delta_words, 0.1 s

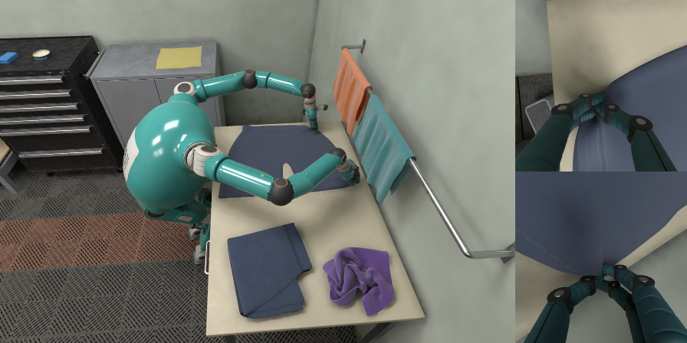R 434 983 851, 55 80 22, 24 -40 88, 0, tips 0 -5 145, 12 8 148, -12 -1 146. L 298 984 1210, 26 96 1, -5 3 -100, 0, tips 0 0 144, 12 -3 147, -12 -16 144. Base. Camera 1802, 0 74 67, 100 0 0

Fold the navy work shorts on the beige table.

R left 3 up 3 tipnear 1 ccw 1t500523486i500478490m500485492 L left 1 up 2 tipaway 0t500482488i500519490m500510496 B500500500
